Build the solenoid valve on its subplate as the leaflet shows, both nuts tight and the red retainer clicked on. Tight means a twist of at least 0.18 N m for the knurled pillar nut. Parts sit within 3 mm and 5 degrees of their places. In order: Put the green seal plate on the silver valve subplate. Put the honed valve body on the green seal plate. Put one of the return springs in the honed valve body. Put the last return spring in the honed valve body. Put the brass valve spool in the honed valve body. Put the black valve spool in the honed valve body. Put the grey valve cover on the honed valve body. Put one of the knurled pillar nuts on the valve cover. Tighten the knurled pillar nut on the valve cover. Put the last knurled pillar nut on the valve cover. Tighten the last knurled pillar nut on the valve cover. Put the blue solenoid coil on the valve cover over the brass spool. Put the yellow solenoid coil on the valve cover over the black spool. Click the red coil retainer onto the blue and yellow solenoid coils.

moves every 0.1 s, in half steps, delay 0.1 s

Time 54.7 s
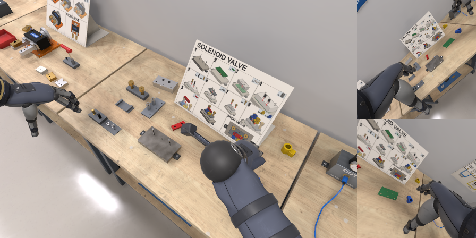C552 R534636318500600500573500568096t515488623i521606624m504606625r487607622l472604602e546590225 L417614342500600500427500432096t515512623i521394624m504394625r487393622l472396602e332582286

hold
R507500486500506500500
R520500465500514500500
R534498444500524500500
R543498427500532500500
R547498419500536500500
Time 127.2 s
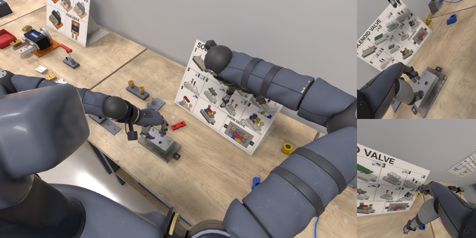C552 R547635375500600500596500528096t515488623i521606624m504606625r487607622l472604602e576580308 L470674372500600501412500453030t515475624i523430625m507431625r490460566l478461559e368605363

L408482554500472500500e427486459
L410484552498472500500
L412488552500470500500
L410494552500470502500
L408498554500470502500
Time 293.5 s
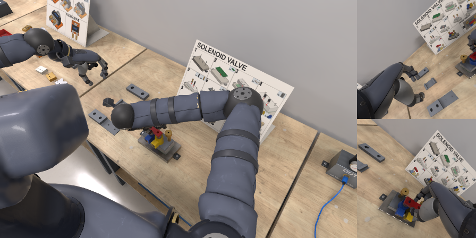C552 R474666370500600501562499579008t516531624i516562626m507545563r490543556l478542551e537603341 L423635405500600500431500428039t516480624i524427625m506426625r490460566l479461560e342583340

hold
R502506500498498502500
R502512500496496504500
R502514500
R502512500
hold
R500502500
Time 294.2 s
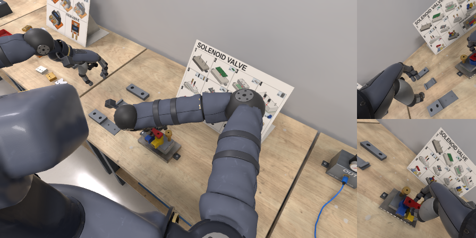C552 R475669370499600499560502580008t516531624i516562626m507545563r490543556l478542551e538604340 L423635405500600500431500428039t516480624i524427625m506426625r490460566l479461560e342583340

hold
hold
hold
R500504498
R500510498
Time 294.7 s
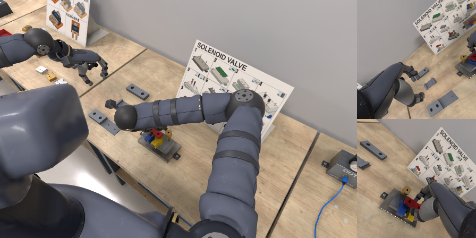C552 R475669370499600499560502580008t516531624i516562626m507545563r490543556l478542551e538604340 L423635405500600500431500428039t516480624i524427625m506426625r490460566l479461560e342583340

R500512500
R500508500
R500506500
hold
hold
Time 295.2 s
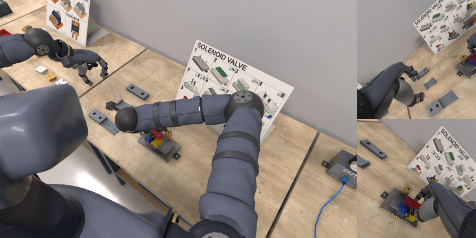C552 R474671370499600499560502580008t516531624i516562626m507545563r490543556l478542551e538605340 L423635405500600500431500428039t516480624i524427625m506426625r490460566l479461560e342583340

R500498500
R500494500
hold
hold
hold
Rt501509498i501491498
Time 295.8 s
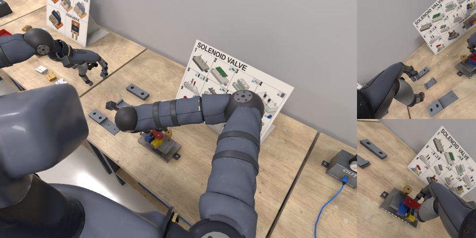C552 R474671370499600499560502580008t516531624i516562626m507545563r490543556l478542551e538605340 L423635405500600500431500428039t516480624i524427625m506426625r490460566l479461560e342583340

Rt499500500i500499500
Rt500499500i500501500
Rt500498500i500502500
Rt501497499i500503499
Rt500493499i500508499m500500502r500499502l500499501
Rt500494500m500500504r500498504l501497503
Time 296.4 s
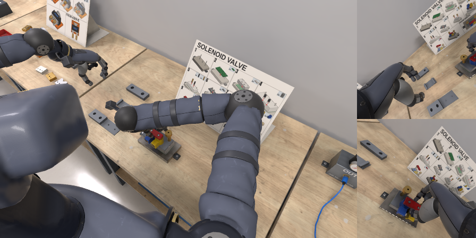C552 R474670370499600499560502580013t516527624i516566625m507545563r490543556l478542551e538605340 L423635405500600500431500428039t516480624i524427625m506426625r490460566l479461560e342583340

Rm500500506r500499503l500499504
Ri499502500m500500506r500499506l500499503
Rm500500505l501499505
Rm500499505r500499505
Rr500500502l501500504
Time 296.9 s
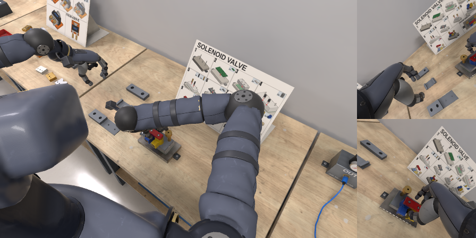C552 R474670370499600499560502580022t516521624i515573625m507544572r490540564l479539557e538605340 L423635405500600500431500428039t516480624i524427625m506426625r490460566l479461560e342583340

Rt499500500r500500502l500500502
hold
hold
R500480500
R500458498
R495442492
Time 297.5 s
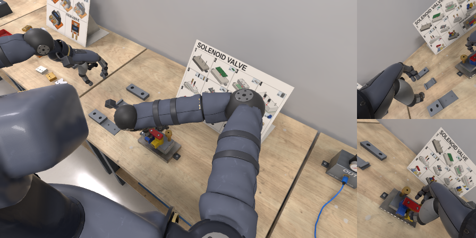C552 R474668370499600499560502580022t515521624i515573625m507543574r490540566l478539560e538604340 L423636405500600500431500428039t516480624i524427625m506426625r490460566l479461560e342583340

R487436485e488448501
R481444479e480438501
R482458477e478440499
R485472481e482452497
R491480487e488468497
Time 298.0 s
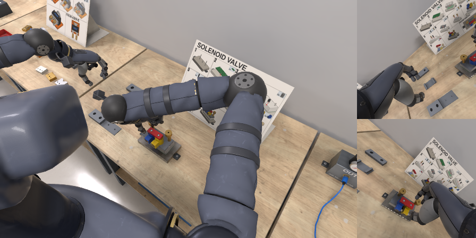C552 R471653365499600499560501580022t515521624i515573625m507543574r490540566l478539560e535590340 L423636405500600500431500428039t516480624i524427625m506426625r490460566l479461560e342583340

R496490494e496482498
Re498494500
hold
hold
hold
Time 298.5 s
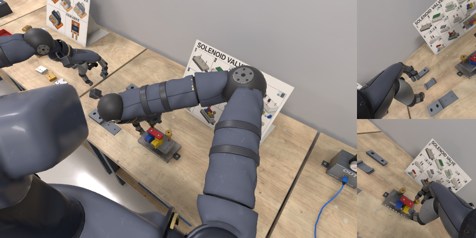C552 R470652364499600499560502580022t515521624i515573625m507543574r490540566l478539560e534586340 L423635405500600500431500428039t516480624i524427625m506426625r490460566l479461560e342583340

hold
hold
hold
hold
hold
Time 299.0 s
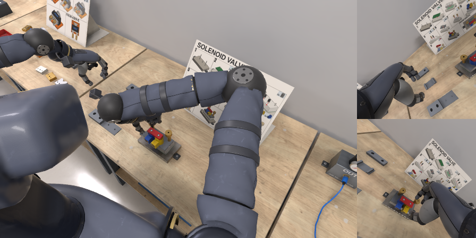C552 R470652364499600499560502580022t515521624i515573625m507543574r490540566l478539560e534586340 L423635405500600500431500428039t516480624i524427625m506426625r490460566l479461560e342583340

hold
hold
hold
hold
hold
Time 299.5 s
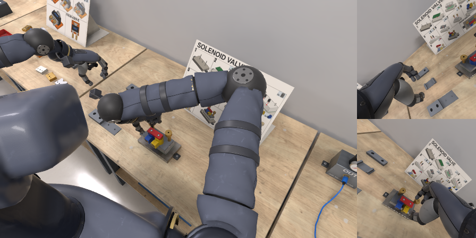C552 R470652364499600499560502580022t515521624i515573625m507543574r490540566l478539560e534586340 L423635405500600500431500428039t516480624i524427625m506426625r490460566l479461560e342583340

done
